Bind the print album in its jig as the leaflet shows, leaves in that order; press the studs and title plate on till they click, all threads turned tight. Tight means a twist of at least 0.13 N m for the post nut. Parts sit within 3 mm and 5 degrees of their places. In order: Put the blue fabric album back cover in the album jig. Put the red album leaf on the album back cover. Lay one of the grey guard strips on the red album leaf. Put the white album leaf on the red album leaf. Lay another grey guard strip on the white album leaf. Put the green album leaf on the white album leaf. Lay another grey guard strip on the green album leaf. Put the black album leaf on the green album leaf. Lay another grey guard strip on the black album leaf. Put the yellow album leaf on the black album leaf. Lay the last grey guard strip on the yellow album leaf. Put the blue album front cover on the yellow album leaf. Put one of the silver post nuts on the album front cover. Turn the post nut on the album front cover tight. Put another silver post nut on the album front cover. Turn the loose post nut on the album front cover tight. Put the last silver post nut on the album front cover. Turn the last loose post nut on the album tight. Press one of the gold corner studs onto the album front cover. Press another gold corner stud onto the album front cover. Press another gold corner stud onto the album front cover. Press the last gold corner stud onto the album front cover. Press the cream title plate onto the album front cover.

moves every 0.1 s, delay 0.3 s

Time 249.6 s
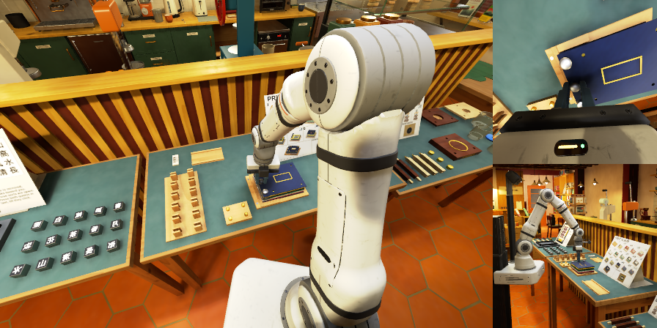C549 R517657360501600499600499502019e532528302 E509549

R500500500500559500500
R500500500500559500500
R500500500500559500500
R500500499500559500500
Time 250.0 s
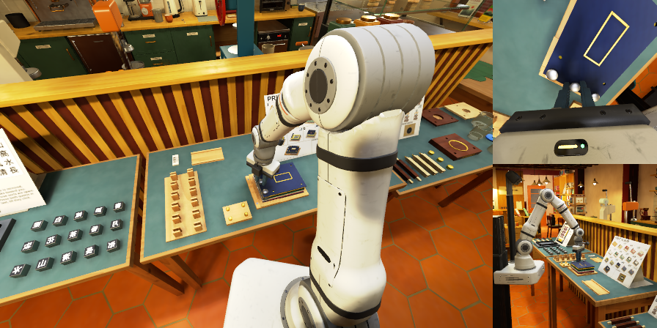C549 R517657360500600499572499430019e532528302 E509549

R500500499500560500500
R500500499500560499500
R500500499500559499500
R500500499500559500500
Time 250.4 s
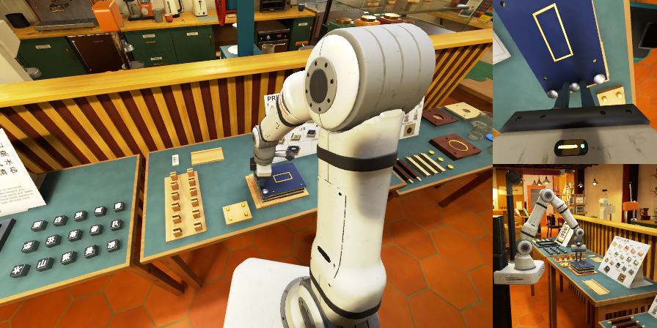C549 R517658360500600499491499400019e533528302 E509549

R500500499500559500500
R500500499500559500500
R500500499500559500500
R500500500500559500500
